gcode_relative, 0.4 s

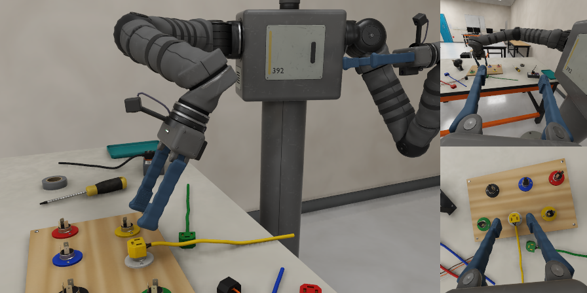R 674 -415 104, 14 -45 -88, -96 -28 -1, 60. L 328 103 323, 8 -99 -7, -99 -7 -11, 124. Camera 1303 -350 389, -96 10 -27, 10 99 -1

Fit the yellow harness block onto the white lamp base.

T1 G91 G1 X-3.4 Y11.1 Z29.8
